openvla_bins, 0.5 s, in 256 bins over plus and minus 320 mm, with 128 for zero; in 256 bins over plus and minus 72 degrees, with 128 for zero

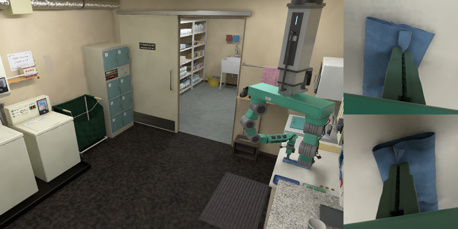R 1255 472 2245, 0 91 41, -56 34 -75, 2. L 1118 433 2334, 1 91 40, 57 -34 75, 2. Base. Camera 1359, 0 -91 -40

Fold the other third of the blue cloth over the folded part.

132 128 134 128 128 128 0 133 127 135 128 128 128 1 128 128 128
